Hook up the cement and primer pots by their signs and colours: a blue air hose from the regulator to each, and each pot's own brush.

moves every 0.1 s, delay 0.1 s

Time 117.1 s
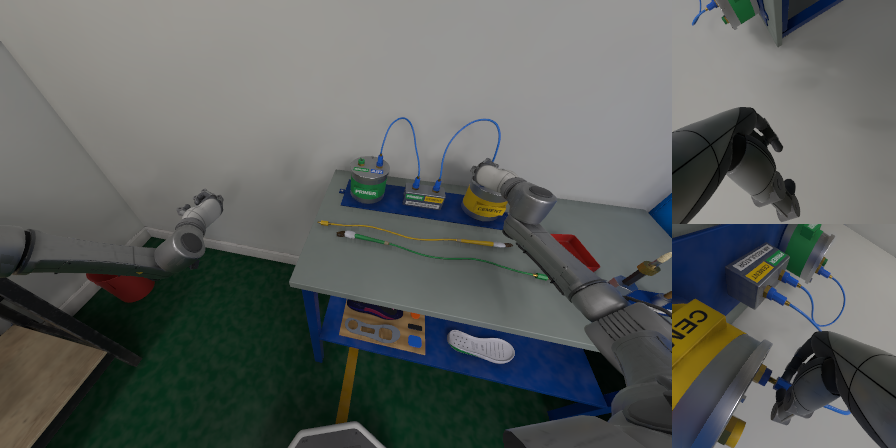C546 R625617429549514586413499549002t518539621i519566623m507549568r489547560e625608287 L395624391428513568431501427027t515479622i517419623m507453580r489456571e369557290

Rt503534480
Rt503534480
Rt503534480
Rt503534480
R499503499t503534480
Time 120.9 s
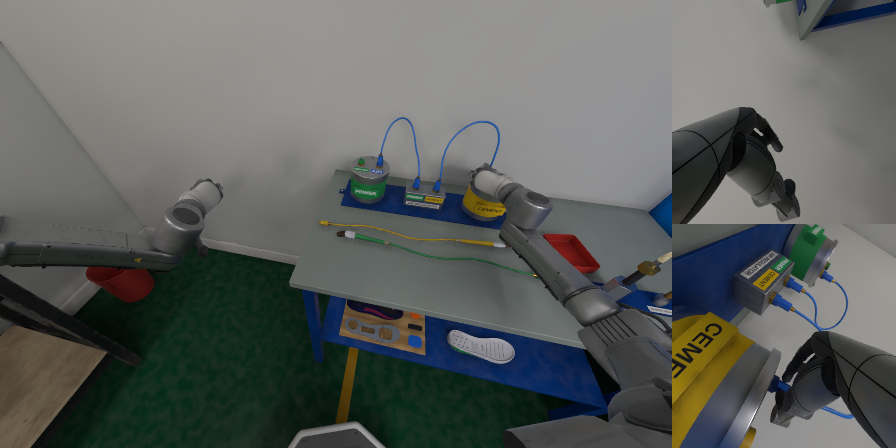C546 R624620427549514586413499549006t517536622i518568623m507549568r489546560e623611286 L402613384428544555445514417027t515479622i517419623m507453580r489456571e367549287

R488492477t498488500i499511500r500497507 L514474485492490478500
R485486473t498489500i499509500m500500507r500498507 L514473485493490478500
R481481471500500501500i499505500m500500506r500499505 L513474485493490478500e500478495
R476478470499501502500i500501500m500500505r500500503 L513475486492490479500
R469481475497503505500r500500502 L513474486492490479500
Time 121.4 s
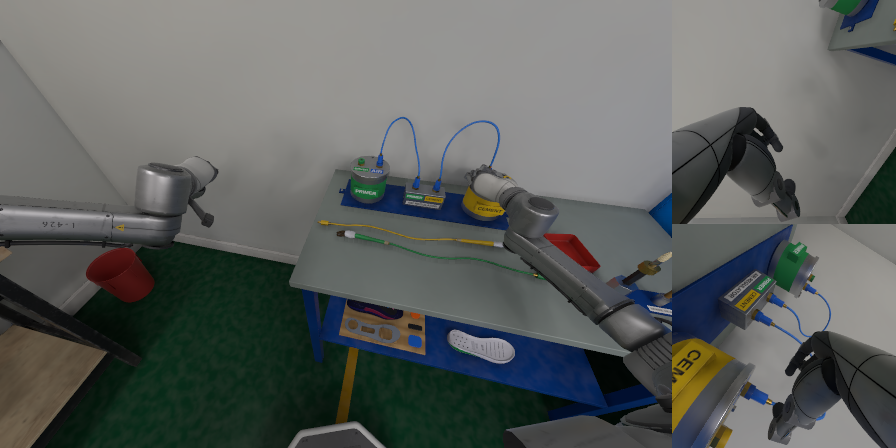C546 R616613413549515586413499550027t515521622i517581623m507547578r490543570e632607275 L410601376446577534469520407027t515479622i517419623m507453580r489456571e364537283

R462488483496506509500m500500502 L512475485492490478500
R454497491494508514500 L511476486493490478500
R448505496492510517500 L511476486492490478500
R446509499491512518500 L512476486492490478500
R447509501491512518500 L511476485492490478500
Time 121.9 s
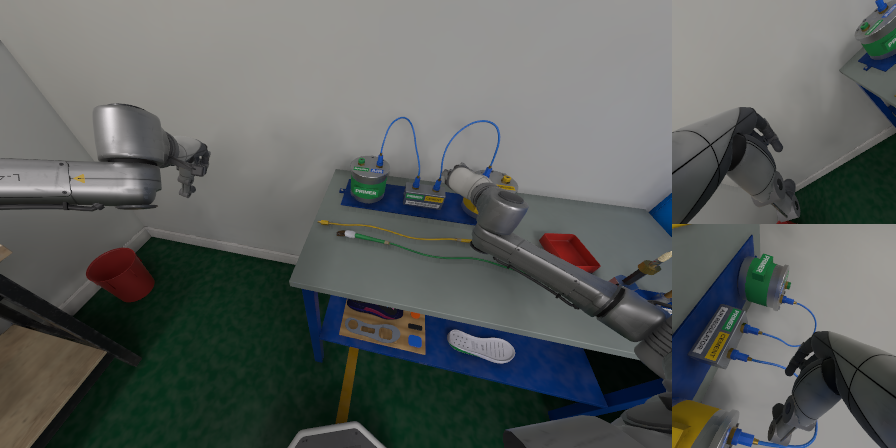C546 R593612407555536575423486563027t515521622i517581623m507547580r489543571e635601280 L419588368478596515495514401027t515479622i517419623m507453580r489456571e363527277

R447508501491512519500 L511477485493490479500e498485489
R447508500491512519500 L510479486494491481500
R447509500491512518500e452519532 L508484489495493485500
R448509501491511518500 L505489493496496490500
R449509502491511519500 L503494496497498495500
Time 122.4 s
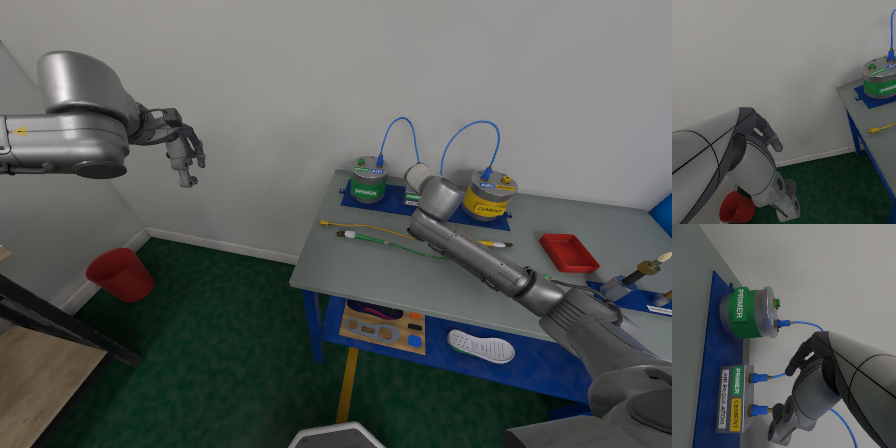C546 R564619406552567554447476581027t515521622i517581623m507547580r489543571e613613296 L426578361511599503513502401027t515479622i517419623m507453580r489456571e361521270

R449510501491512519500 L501498498499499498500
R450509501491512519500
R450509501491512518500 L500499498
R450510501492512518500
R451510501492512519500e450502512
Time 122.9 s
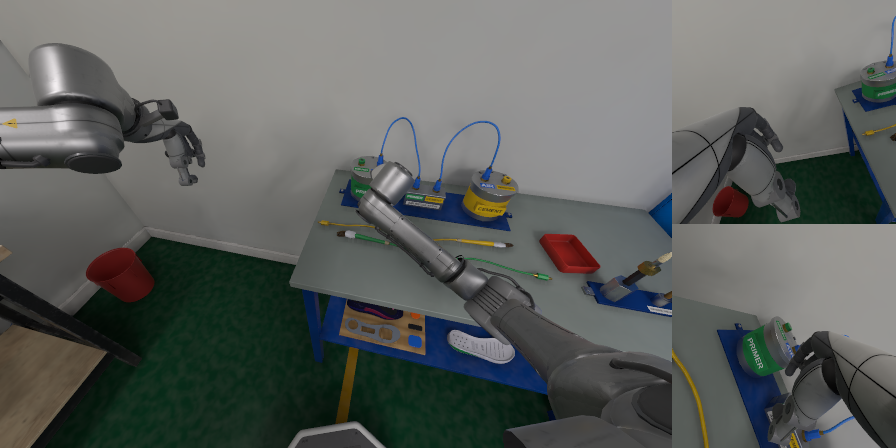C546 R535626406533590530475478594027t515521622i517581623m507547580r489543571e583620307 L427578360514599502515500401027t515479622i517419623m507453580r489456571e361520269

R451510501492511519500e452499511
R451510501491511518500e452497508
R452512500491512518500e461492509
R452512500492512518500e476487513
R459515500493510516500e488486513
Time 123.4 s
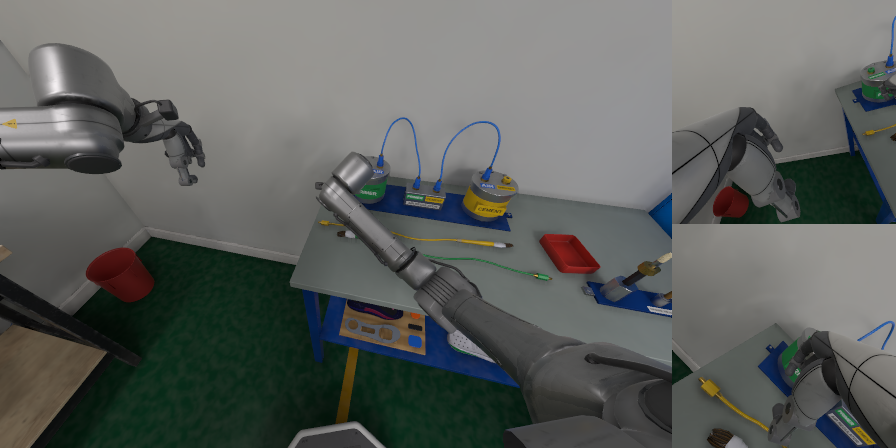C546 R507634405504600509504491600027t515521622i517581623m507547580r489543571e558620312 L427578360514599502515500401027t515479622i517419623m507453580r489456571e361520269

R469521500495508513500e495489510
R481527500497505509500e502494506
R492531500499502505500e503500500
R499527500e501504496
R501520499500500501500e499504496
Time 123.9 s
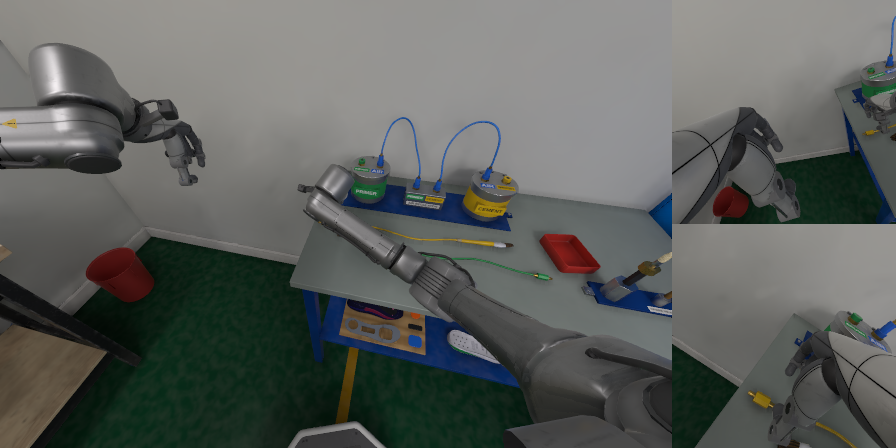C546 R493647405488599501515501599027t515521622i517581623m507547580r489543571e555616315 L427578360514599502515500401027t515479622i517419623m507453580r489456571e361520269

R501511498500500501500
hold
hold
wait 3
R502499500
R503499500
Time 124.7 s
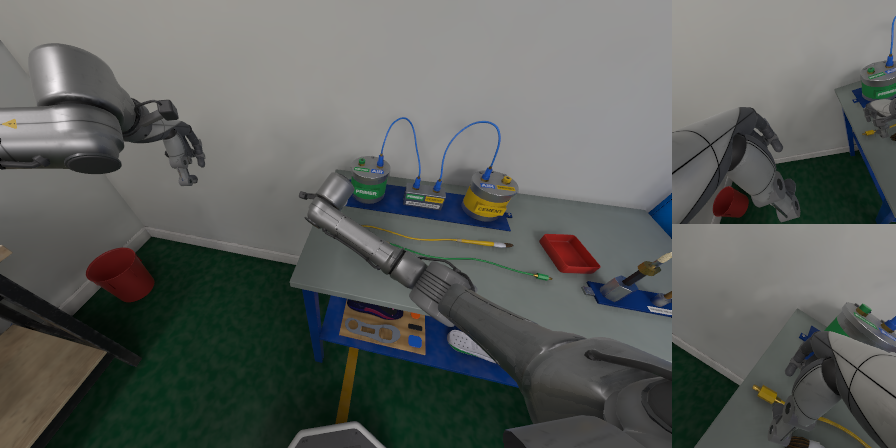C546 R493652405487599501515501599027t515521622i517581623m507547580r489543571e555617314 L427578360514599502515500401027t515479622i517419623m507453580r489456571e361520269

hold
hold
R501500499
R499504498t500503500i500497500
R497508497t501504500i500495500e501498502
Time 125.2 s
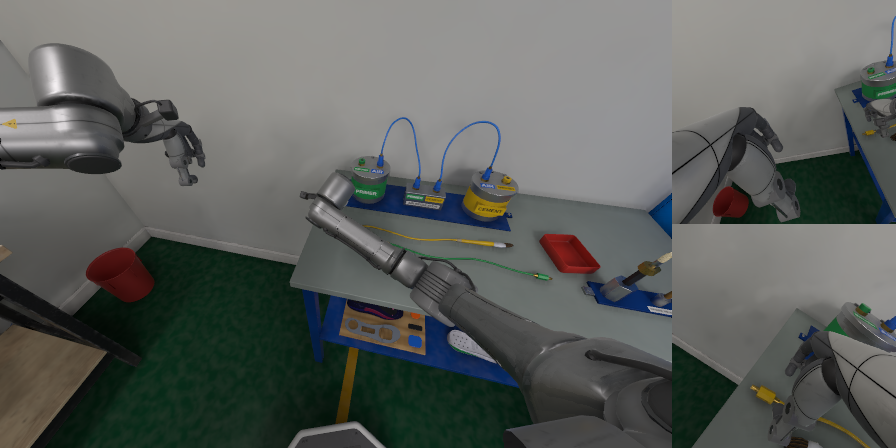C546 R493652405487599501515501599027t515521622i517581623m507547580r489543571e556617314 L427578360514599502515500401027t515479622i517419623m507453580r489456571e361520269

R495513497501501501500t500504500e503496504
R495516498t501504500i501496500
R495513499t501504500i501496500
R496508499t501504500i501496500
R498503499t501504500i500496500
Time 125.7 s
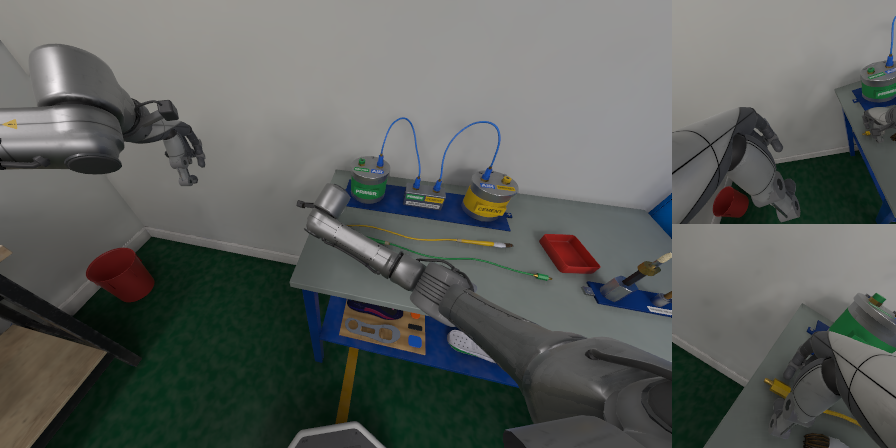C546 R490659405486599502516500599017t516527622i518573623m507547580r489543571e555618314 L427578360514599502515500401027t515479622i517419623m507453580r489456571e361520269

Rt501504500i500496500
Rt501504500i500496500
Rt500504500i500496500
Rt500504500i500496500
Rt501504500i501496500
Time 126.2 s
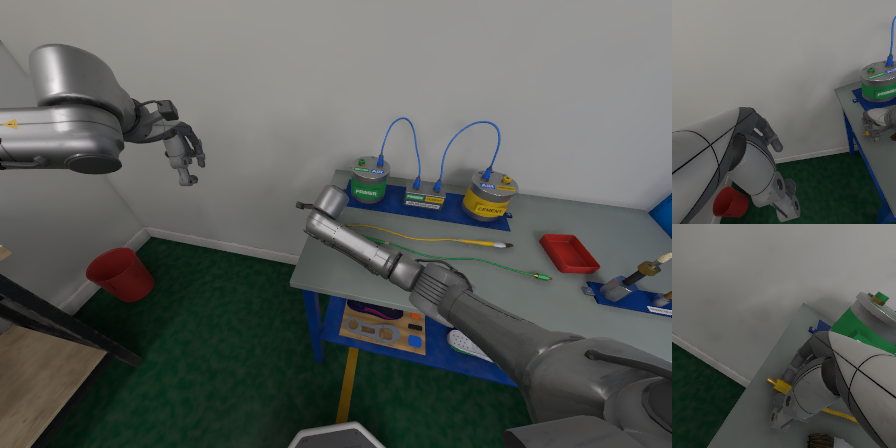C546 R490660405486599502516500599008t517534622i518567623m507547580r489543571e555618314 L427578360514599502515500401027t515479622i517419623m507453580r489456571e361520269

Rt501504500i501495500
Rt500506498i501493497m500500499
Rt502522491i504479487m500500497r500501498
Rt504535481i507468476m500500496r500500497
Rt505538478i508467474r500500497
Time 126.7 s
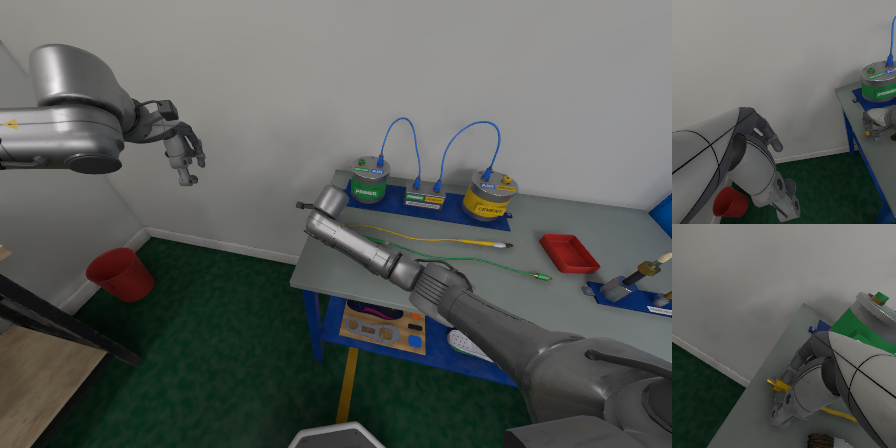C546 R490660405486599502516500599003t517537621i519564622m507547578r489544570e555618314 L427578360514599502515500401027t515479622i517419623m507453580r489456571e361520269

R501494499501499499500t505538478i508466474m500500497r500500497
R501487499502498498500t505537479m500500497r500500497
R503477498503497496500t504536479m500500497r500500497
R507470497503496495500t505536479m500500497r500500497
R516468495503496496500t505535479m500500497r500501497
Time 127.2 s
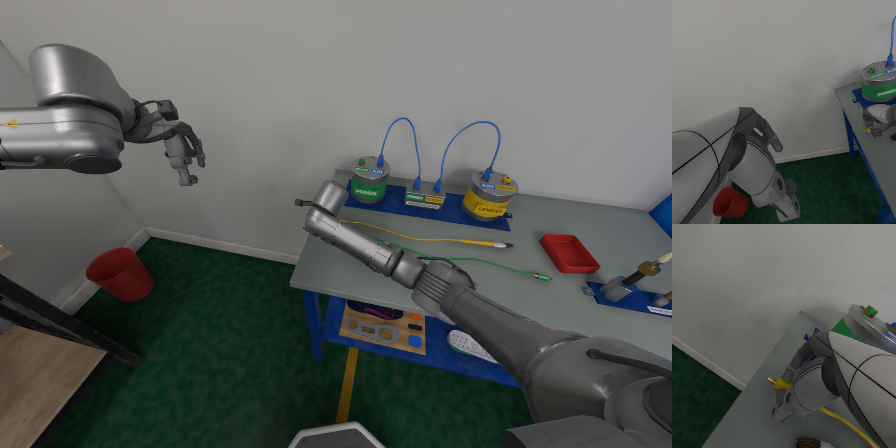C546 R491651404491599506511495599001t518539621i519565622m507548573r490544564e557616315 L427578360514599502515500401027t515479622i517419623m507453580r489456571e361520269

R527468493502497497500t505535479m500500497r500501497e526495504
R538471491t505535479m500500497e534497501
R546474489500499499500t505535479m500501497r500501498e537498497
R549476489500498498500t504535479e539498494
R549476490501497496500t504535479r499502499e540495494
